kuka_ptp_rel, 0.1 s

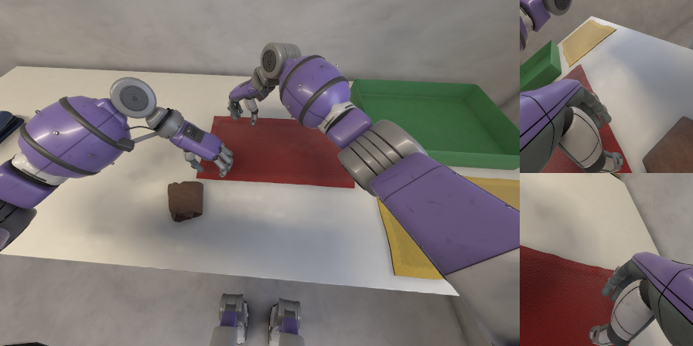R joints 89 -1 -51 53 60 -67 -28, 616 97 74, -1 -1 -100, 42 91 -1, 46, tips 15 16 124, 21 77 125, 4 77 126, -13 77 121. L joints 61 52 -38 111 91 -80 -53, 413 158 74, 0 0 -100, 7 100 0, 45, tips 15 -17 124, 21 -77 125, 4 -77 125, -13 -78 121. Torso joints 417. Base. Head 5 58. Camera 160 6 483, 53 5 -85, 9 -100 0

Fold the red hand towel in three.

R: PTP_REL {A1 0.50, A2 -0.29, A3 -0.80, A4 -0.92, A5 0.83, A6 0.56, A7 -0.18}
R: GRIP(46.2)
L: PTP_REL {A1 -0.06, A2 -0.05, A3 -0.06, A4 0.21, A5 -0.13, A6 0.06, A7 0.22}
L: GRIP(45.4)
